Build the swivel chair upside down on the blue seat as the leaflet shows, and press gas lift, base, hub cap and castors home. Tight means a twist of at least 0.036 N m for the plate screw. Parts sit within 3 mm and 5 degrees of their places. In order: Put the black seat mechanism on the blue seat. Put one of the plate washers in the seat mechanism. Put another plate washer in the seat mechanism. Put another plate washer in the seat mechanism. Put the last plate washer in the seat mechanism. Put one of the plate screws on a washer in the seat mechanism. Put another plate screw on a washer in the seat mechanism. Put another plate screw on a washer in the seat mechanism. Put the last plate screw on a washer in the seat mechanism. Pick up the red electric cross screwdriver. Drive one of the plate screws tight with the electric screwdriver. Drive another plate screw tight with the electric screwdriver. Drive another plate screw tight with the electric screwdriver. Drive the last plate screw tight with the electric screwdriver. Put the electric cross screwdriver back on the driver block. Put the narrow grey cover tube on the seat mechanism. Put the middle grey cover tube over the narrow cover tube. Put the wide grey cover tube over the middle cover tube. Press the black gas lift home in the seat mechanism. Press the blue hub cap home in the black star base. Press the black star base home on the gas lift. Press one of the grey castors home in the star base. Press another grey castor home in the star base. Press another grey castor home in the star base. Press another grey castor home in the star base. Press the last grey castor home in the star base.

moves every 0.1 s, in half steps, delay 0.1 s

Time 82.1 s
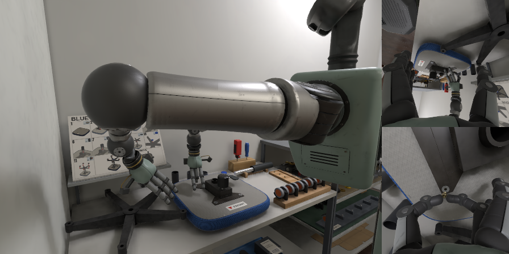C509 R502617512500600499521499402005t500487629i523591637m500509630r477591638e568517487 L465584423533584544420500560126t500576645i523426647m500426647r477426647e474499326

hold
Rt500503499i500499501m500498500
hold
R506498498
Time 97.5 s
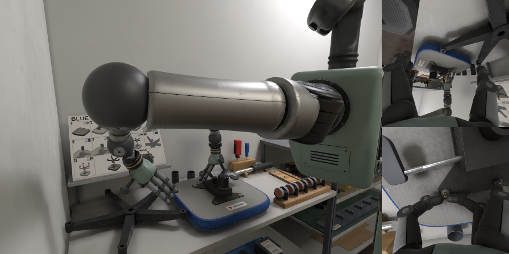C509 R535621529504599489405500470004t500487629i523592638m500509631r477593637e594519511 L465584422533584544420500560126t500576645i523426647m500426647r477426647e474499326

R506502500i500501499
hold
Ri500500499
Ri500499501
Rt500501499m500496498
Rt500501500i500500501m500499500
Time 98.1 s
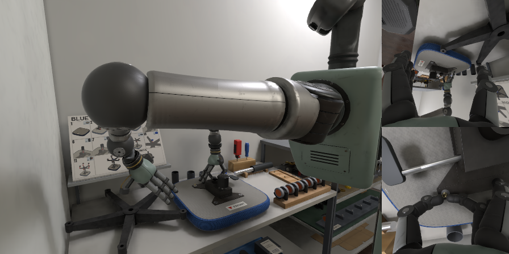C509 R534622529504599489405500470004t500488629i523592637m500510631r477593637e594519511 L465584422533584544420500560126t500576645i523426647m500426647r477426647e474499326

Rt500499500i500500499m500501500
Ri500500499
Rt500498500m500501500
Rt500498500m500501500
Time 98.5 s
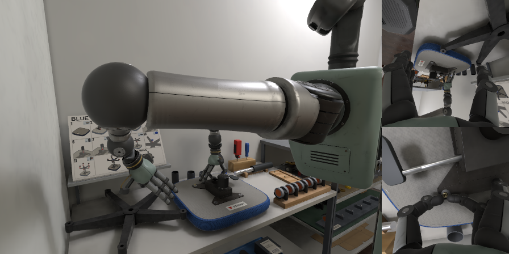C509 R535622529504599489405500470006t500487629i523591638m500511631r477593637e594519511 L465584422533584544420500560126t500576645i523426647m500426647r477426647e474499326

Rt500496500i500501500m500503500
Rt500496500i500504498m500506500r500503498
Ri500507496m500506500r500506495
Ri500507494m500503500r500507494
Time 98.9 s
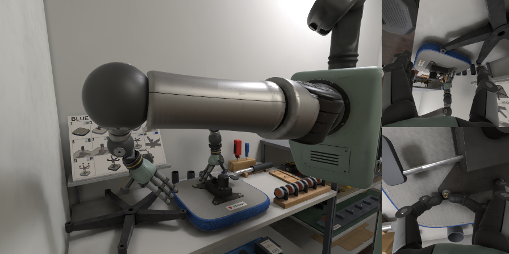C509 R535622529504599489405500470012t500484629i523593636m500514631r477594636e594519511 L465584422533584544420500560126t500576645i523426647m500426647r477426647e474499326

Ri500506495r500504497
R504492499m500499500r500507494
R508488500500502500500r500504497
R524482506500504500500i500503497r500503497
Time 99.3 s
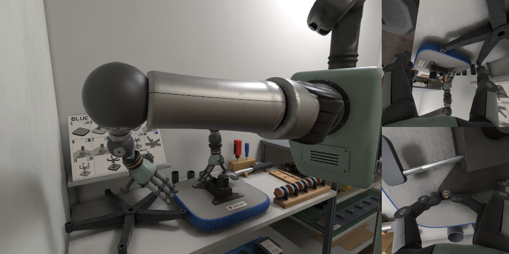C509 R535622529504599489405500470016t500483628i523600632m500517631r477600632e595519511 L465584422533584544420500560126t500576645i523426647m500426647r477426647e474499326

R544476511502506499500
R571474519502510499500
R593474523502514501500i500503497
R607480528502516501500
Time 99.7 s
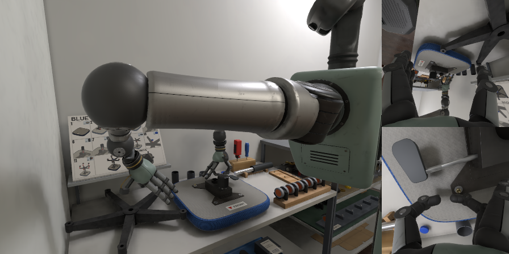C509 R544617531504599490403501475016t500482629i523600631m500516631r477602629e605516517 L465584422533584544420500560126t500576645i523426647m500426647r477426647e474499326

R611484531502516499500e604484525
R611490531504518499500e600486517
R613496530504518499500e598492511
R613498530502516499500
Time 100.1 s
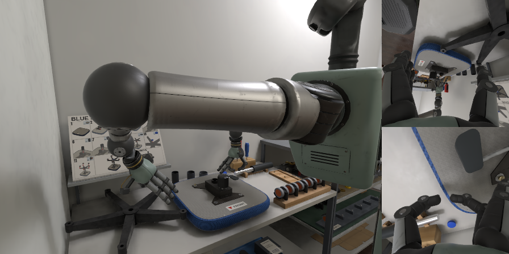C509 R567614538502600492401501487016t500482629i523600631m500516630r477602629e630512524 L465584423533584544420500560126t500576645i523426647m500426647r477426647e474500326

R613500530502516499500
R611506531504518499500
R613510530504518499500
R611514529502516499500
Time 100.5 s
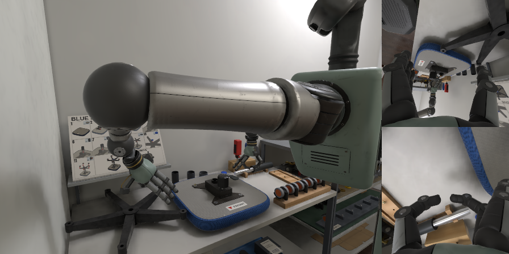C509 R592615546501600495400501501016t500482629i523600631m500516630r477602629e652512523 L465584423533584544420500560126t500576645i523426647m500426647r477426647e474500326

R609516529502516499500
R609520529504518499500e565502479
R611524529504518499500e560500476
R607528528504516501500e556506475
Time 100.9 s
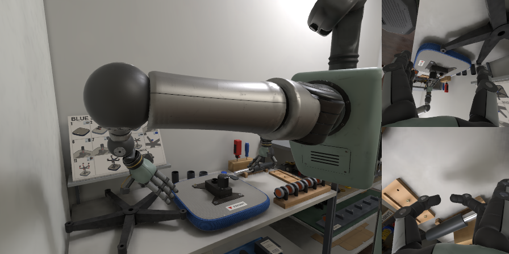C509 R616619553501600496401502514016t500482629i523600631m500516630r477602629e670513518 L465584423533584544420500560126t500576645i523426647m500426647r477426647e474500326

R602530527504516501500e544506480
R593530525502516501500
R580528520502512501500
R557522514502508499500
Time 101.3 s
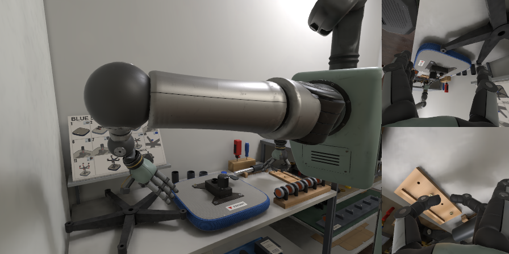C509 R639625559500600498403500526016t500482629i523600631m500516630r477602629e681514513 L465584423533584544420500560126t500576645i523426647m500426647r477426647e474500326

R533512508502506499500
R515504502
hold
hold
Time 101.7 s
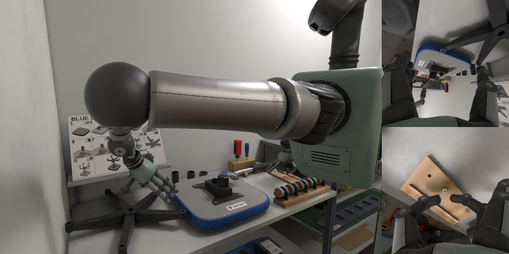C509 R648629562500600499405500530016t500482629i523600631m500516630r477602629e683515512 L465584423533584544420500560126t500576645i523426647m500426647r477426647e474499326

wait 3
R497496497
hold
R499498498
hold
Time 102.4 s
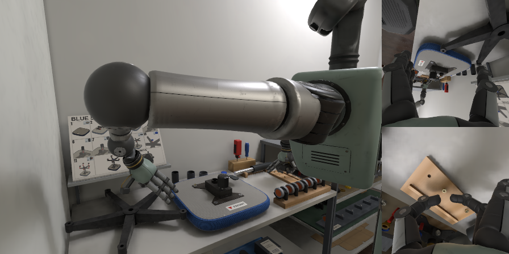C509 R647629561500600499405500530016t500482629i523600631m500516630r477602629e683515512 L465584423533584544420500560126t500576645i523426647m500426647r477426647e474499326

hold
R502504499
R504510499
R505512497
R503510497
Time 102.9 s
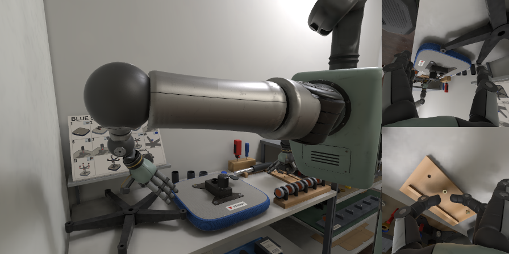C509 R648630561500600499405500530016t500482629i523600631m500516630r477602629e683515512 L465584423533584544420500560126t500576645i523426647m500426647r477426647e474499326

R501512498
R499512498
R499510498
R499508498
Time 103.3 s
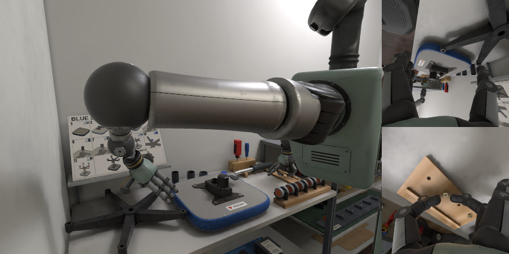C509 R648633561500600499405500530016t500482629i523600631m500516630r477602629e682516513 L465584423533584544420500560126t500576645i523426647m500426647r477426647e474499326

hold
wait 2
R500498500t500503500i500502498m500497500
Rt500505500m500495500
Rm500495500
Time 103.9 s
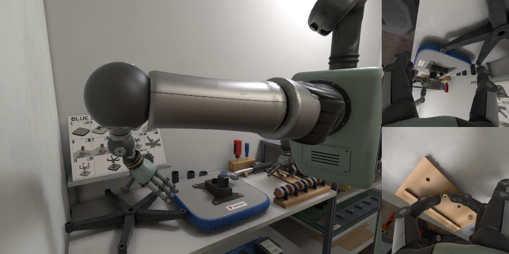C509 R648634561500600499405500530015t500483629i523600631m500516631r477602629e681516513 L465584423533584544420500560126t500576645i523426647m500426647r477426647e474499326

Rt500504500m500495500
Rt500503500m500495500
Rt500503500m500495500
Rt500499499m500499499
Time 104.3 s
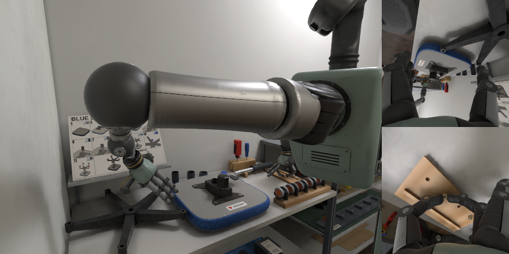C509 R648634561500600499405500530005t500487629i523600632m500510631r477602629e681517513 L465584423533584544420500560126t500576645i523426647m500426647r477426647e474499326

Rt500500499i500501499m500498498r500496504
Rt500502499i500499501m500496498r500494505
Rt500503499i500498502m500497499r500494505
hold
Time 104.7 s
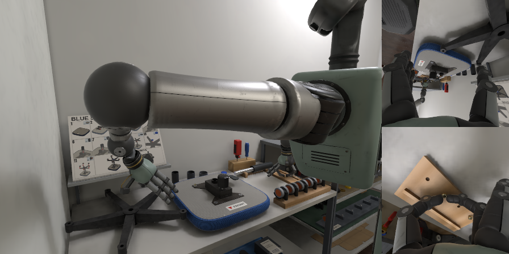C509 R648634561500600499405500530004t500487629i523598633m500509630r477600632e681517513 L465584423533584544420500560126t500576645i523426647m500426647r477426647e474499326

Ri500499501r500495503
Rt500502499i500499501r500495503
hold
hold
R501496498r500499501
